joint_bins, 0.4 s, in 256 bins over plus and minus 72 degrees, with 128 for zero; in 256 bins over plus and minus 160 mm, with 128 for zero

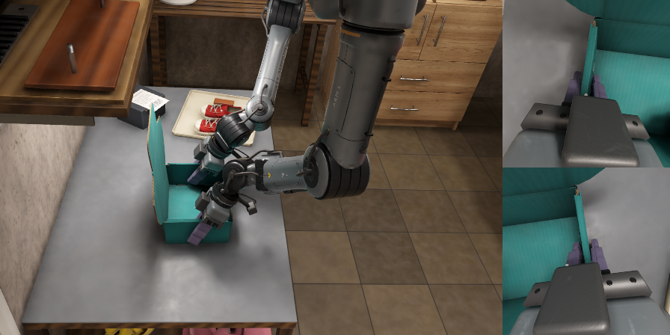R joints -1 17 -72 72 40 -47 38, 292 -112 35, 49 -13 -86, 0 -99 15, 21. L joints 2 15 -78 69 43 -48 40, 295 105 33, 52 16 -84, -2 -98 -19, 22. Torso joints 679. Base. Camera 314 908 964, -13 -74 -66, -99 11 8

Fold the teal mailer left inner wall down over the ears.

130 126 125 125 134 127 124 55 128 126 129 123 126 131 130 39 128 128 128 128
